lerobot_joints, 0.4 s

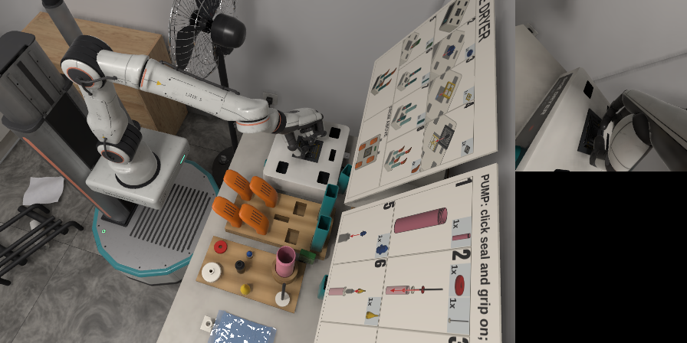R joints -6 5 108 -124 -39 81, 671 150 57, 51 -14 -85, 29 96 2, 6, tips 25 47 154, 26 84 156, 9 64 89, -15 61 79, -31 59 72. Torso joints 280. Base. Camera 731 -470 979, -19 46 -87, 95 30 -4
{"j1.pos": -6.4, "j2.pos": 4.6, "j3.pos": 107.9, "j4.pos": -123.7, "j5.pos": -38.5, "j6.pos": 80.8, "grip.pos": 5, "thumb_x.pos": 25.1, "thumb_y.pos": 46.7, "thumb_z.pos": 154.3, "index_x.pos": 25.6, "index_y.pos": 84.1, "index_z.pos": 156.4, "middle_x.pos": 9.2, "middle_y.pos": 64.5, "middle_z.pos": 88.7, "ring_x.pos": -14.6, "ring_y.pos": 61.0, "ring_z.pos": 79.3, "little_x.pos": -31.2, "little_y.pos": 59.4, "little_z.pos": 72.1, "t1.pos": 280.0, "forward.pos": 0.0, "left.pos": 0.0, "turn_left.pos": 0.0}

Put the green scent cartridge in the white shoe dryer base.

{"j1.pos": -6.4, "j2.pos": 3.5, "j3.pos": 105.8, "j4.pos": -126.2, "j5.pos": -41.2, "j6.pos": 85.4, "grip.pos": 10, "thumb_x.pos": 25.0, "thumb_y.pos": 41.5, "thumb_z.pos": 154.1, "index_x.pos": 24.6, "index_y.pos": 90.9, "index_z.pos": 156.4, "middle_x.pos": 9.2, "middle_y.pos": 61.1, "middle_z.pos": 100.0, "ring_x.pos": -14.6, "ring_y.pos": 58.6, "ring_z.pos": 87.4, "little_x.pos": -30.6, "little_y.pos": 56.6, "little_z.pos": 78.6, "t1.pos": 280.0, "forward.pos": 0.2, "left.pos": 0.0, "turn_left.pos": 0.0}
